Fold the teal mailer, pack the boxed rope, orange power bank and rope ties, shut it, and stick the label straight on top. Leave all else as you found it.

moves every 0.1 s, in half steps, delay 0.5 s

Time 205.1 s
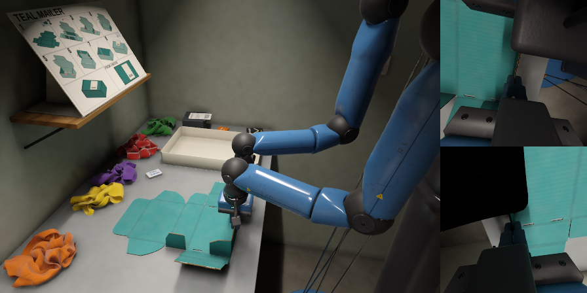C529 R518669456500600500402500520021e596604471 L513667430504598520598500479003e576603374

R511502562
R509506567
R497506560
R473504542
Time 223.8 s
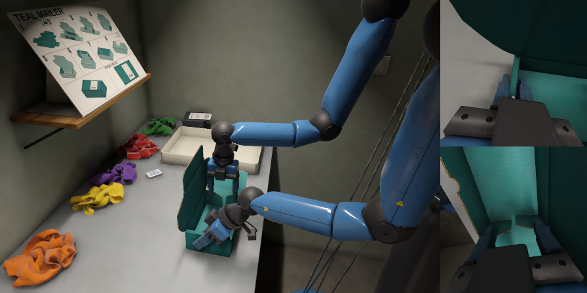C529 R503663464501600500403501525074e582601471 L484673417437577509525509596015e583604369

hold
hold
hold
hold
L495514494
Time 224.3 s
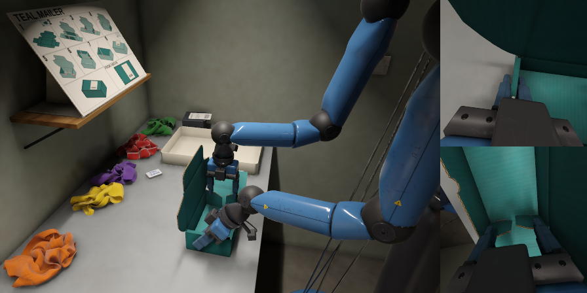C529 R503664464501600500403501525074e582601471 L484673417436577508525511596015e583604369

L495520496
L495526496
L494534498
L492540498
L492544500492496500510
L494544498
R499516502497500497503
R499516502497500497503
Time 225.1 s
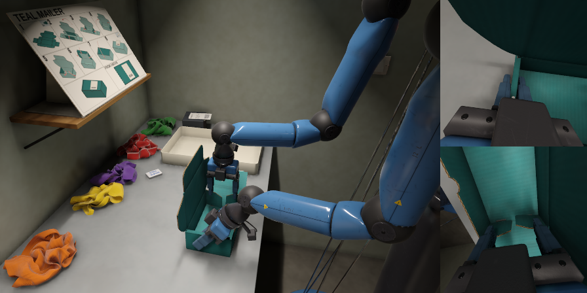C529 R503663463501600500403501525073e581601471 L484673417436577508525511596016e582604369

R503510505498504499477 L491524502496496501487
R519482512494518500500 L491516502504496501500
R534450525487538500460 L491506502512496502474
R532442539483556501500 L492500500516494503500
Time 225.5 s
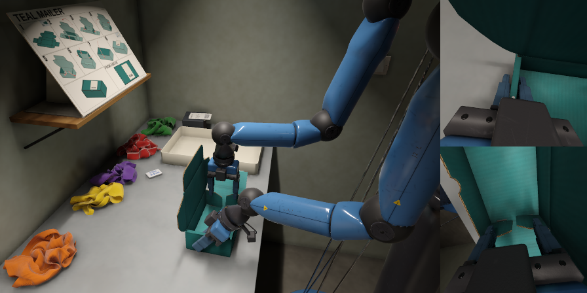C529 R503664463501600500403501524073e581601471 L484676417437577507525512596026e581604370

R530456547480568502460 L492494498516496503500
R523472555481572501469 L495492496
R519484562480572496479
R515498569481572492500
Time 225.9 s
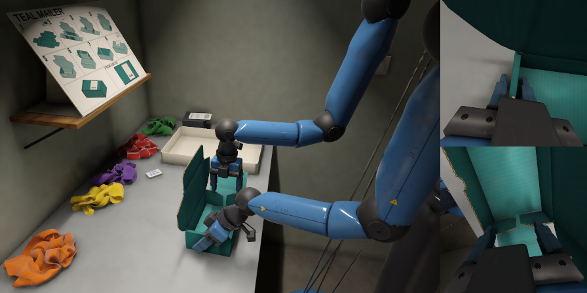C529 R508658466500600495408502538069e587603472 L484676418440579510526507596016e582604370

R507508575481574488497
R504514578481574488500
R502518578481572488496
R500526569481568488500
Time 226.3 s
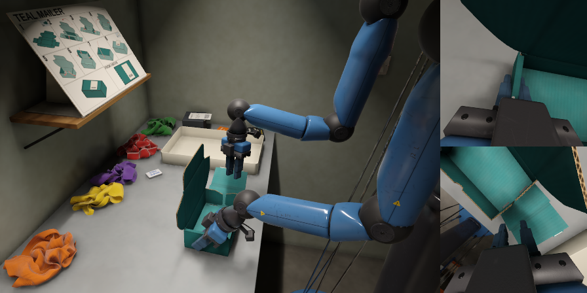C529 R513651478494598482440511579020e595604475 L483675418440578515524500597013e583604369

R500538556483562488500
R498554520487536494500
R494560486492512500500
R490534464
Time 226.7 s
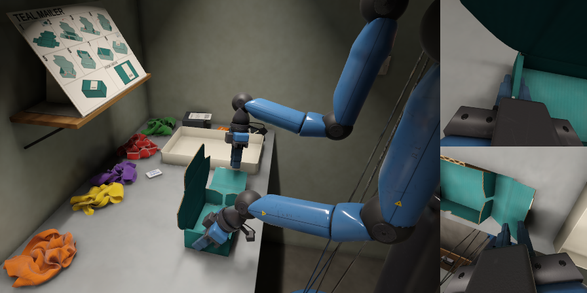C529 R514654495489595472493528596013e593603478 L483675418439578515524500597013e583604369

R490500457
R492476458
R493466462
R491466462
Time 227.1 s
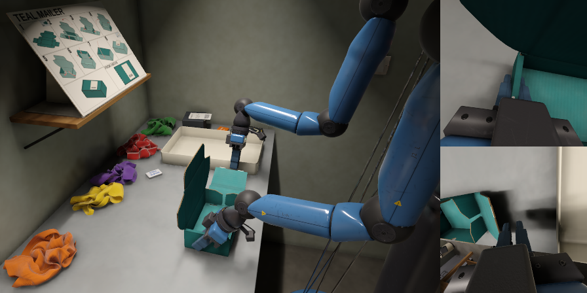C529 R513665500485592465523538590013e591603481 L483675418439578515524500597013e583604369

R489470459500500500503
R489474459502500499500
R488478457507500498513
R488482457517500499500
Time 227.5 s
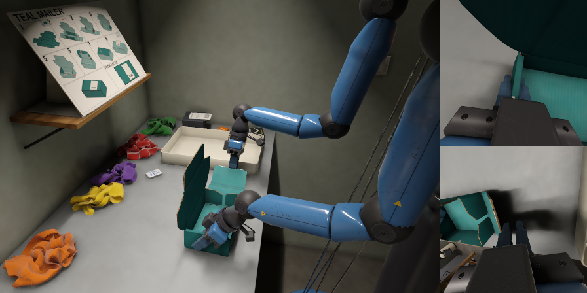C529 R511661491485592465523538590013e593603479 L483675418439578515524500597013e583604369

R489488461528500498511
R489496461532500497500
R487504461534502500513
R486516462532502505500
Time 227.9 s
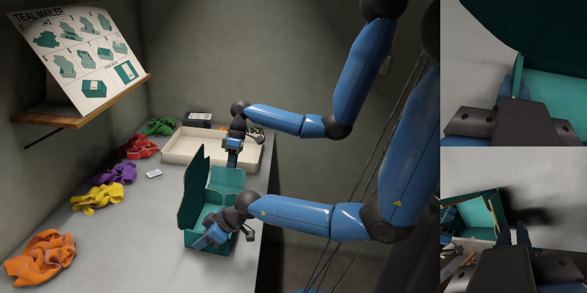C529 R509655482485594468523535591025e594603477 L483675418439578515524500597013e583604369

R487526467526500512506
R490536472518500518500 L499498502502500501500
R486542477512500522500
R480544482509500526500
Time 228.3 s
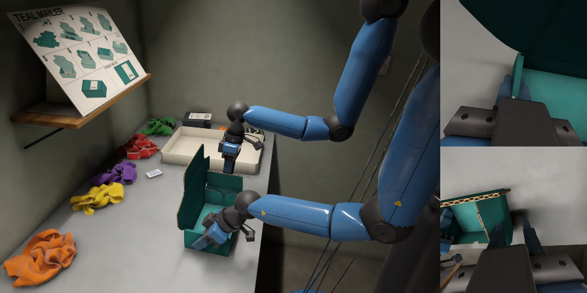C529 R506654474486599491524512596049e594603474 L483675418439578515524500597013e583604369

R474544488506500527489 L499500502500500500500
R472546496507500531500
R472544504509500534482
R475542505509500534500 L500498500
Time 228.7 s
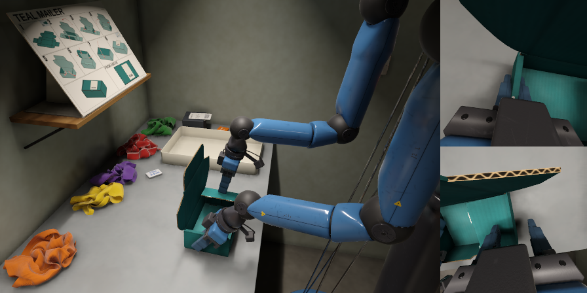C529 R503661467474596506524500597054e598604472 L483675418439578515524500597013e583604369

R481536507509500532465
R490522505509500519500
R498514506511502505500
R499512510515504500500
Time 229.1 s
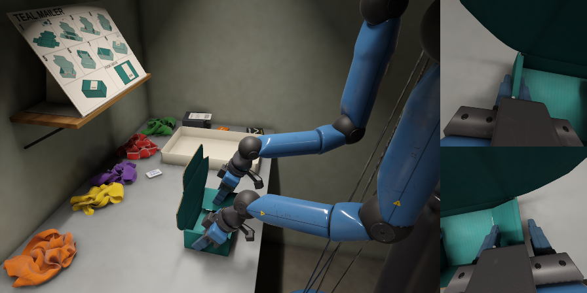C529 R497670465452587512524500597044e603604472 L483675418440578515524500597013e583604369

R500510513518504497500
R501508517520504496500
R502506520523504494500
R503506518
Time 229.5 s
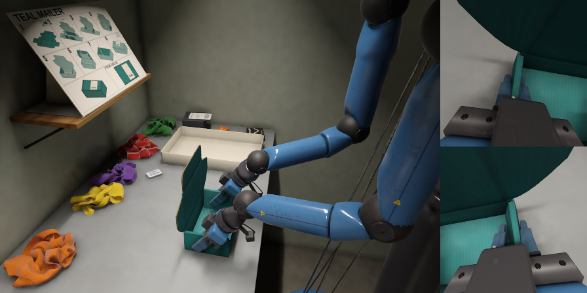C529 R495673467440578515523499597026e605604473 L483675417440579513523501597013e582604369

hold
R503508511514506494490
R502508509514504494490
R501508504512504493492
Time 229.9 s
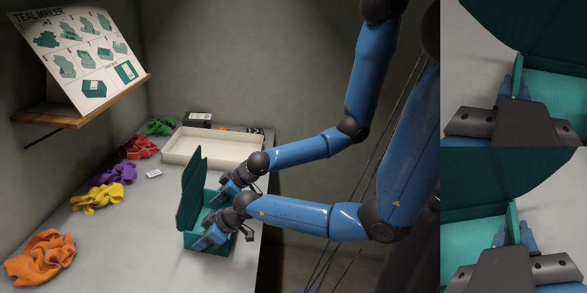C529 R495673467439577518522494597027e606604473 L483675418440579514523500597013e582604369

R499508502510504495492
R499506502507502498492
R499506502507502498492
R499506502507504496492
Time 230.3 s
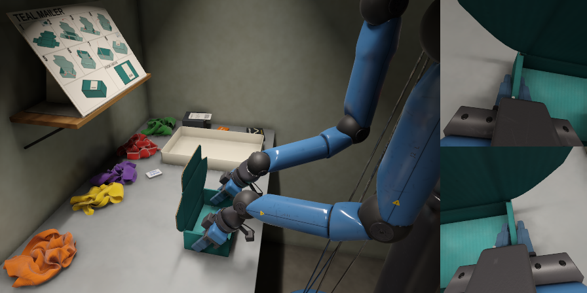C529 R495673469440577521523491597015e605604473 L483676417440579514523500597013e582604369

hold
hold
R480506511507498498500 L492494512503496505500
R460506521507490498500 L484494518503490505500
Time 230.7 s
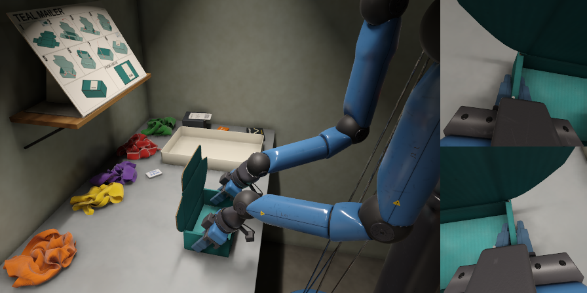C529 R495673469440577522522489597016e605604473 L483675417440579514523501597013e582604369

R453506525505488497500 L479494523501488502500
R453508525506490495500 L479496523501488502500
R451508525507490496500 L479496523501488502500
R453506523507488498500 L481494521501488502500
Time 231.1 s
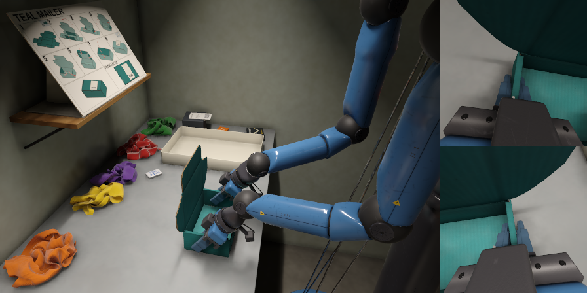C529 R494673469440577521521489597016e604604472 L482675418440579513521501598013e581604370

R453506523507488498500 L482494524501488504500
R453506523509488498500 L482494524501488504500
R454508522509490498500 L480496523501488502500
R454508522507490498500 L480496525501488502500
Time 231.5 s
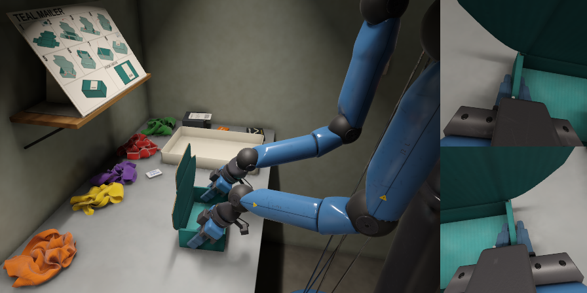C529 R484673474438577514510490599015e596604472 L478676421439579506510501599013e575603374

R454508522507488498500 L482496526501488502500
R456508520507490498500 L482494524501490502500
R475508515507496498500 L488494517501494502500
R491506508
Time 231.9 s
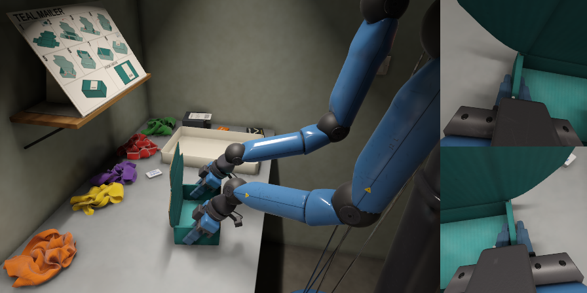C529 R474673478436577507499489599015e587602473 L474675425438579499499501600013e569602380

L500494506
R501506504508502500500
R501506504
hold
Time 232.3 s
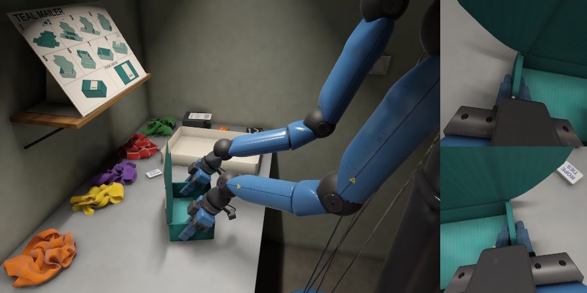C529 R466673481437577501490490599015e578600475 L471676428439579493490501599013e564600385

R499508504
R497514503
R496520501
R495526503
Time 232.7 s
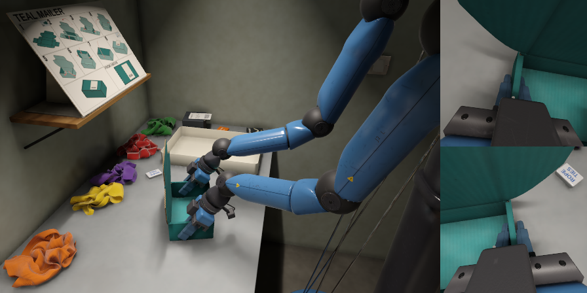C529 R465673481436577501489490599015e578600475 L471675428439579493489501599013e564600385

R493530502
R491538502506504502500
R489542501506504502534 L495494509500506506537
R493542504508504500500
